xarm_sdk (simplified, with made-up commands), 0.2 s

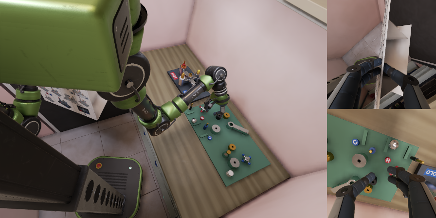R 318 -625 971, 0 0 -100, 66 75 0, 26, tips 0 -23 146, 12 21 147, -12 21 147. L 406 223 1072, -4 29 -96, 94 -32 -13, 0, tips 0 7 144, 12 -6 146, -12 -7 146. Base. Camera -175 -321 1671, 56 -4 -82, 5 -100 8
right.set_servo_cartesian([318.1, -624.8, 971.1, 180.0, 0.3, 138.7])
right.set_gripper_position(178)
right.move_thumb(0.0, -22.6, 145.7)
right.move_index(11.5, 21.0, 147.0)
right.move_middle(-11.5, 20.9, 146.7)
left.set_servo_cartesian([405.8, 222.7, 1072.4, -172.2, -14.8, 68.9])
left.set_gripper_position(0)
left.move_thumb(0.0, 7.3, 144.5)
left.move_index(11.5, -6.1, 145.6)
left.move_middle(-11.5, -6.9, 145.8)
base.move(0.0, 0.0, 0.0)

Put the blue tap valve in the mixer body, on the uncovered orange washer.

right.set_servo_cartesian([267.6, -613.7, 952.1, 179.9, -0.3, 133.7])
right.set_gripper_position(181)
right.move_thumb(0.0, -22.9, 145.6)
right.move_index(11.5, 21.1, 147.0)
right.move_middle(-11.5, 21.1, 146.7)
left.set_servo_cartesian([405.4, 222.5, 1073.3, -172.2, -14.8, 68.9])
left.move_thumb(0.0, -17.3, 129.9)
left.move_index(11.5, 17.7, 131.3)
left.move_middle(-11.5, 15.5, 133.5)
base.move(0.0, -0.1, 0.0)
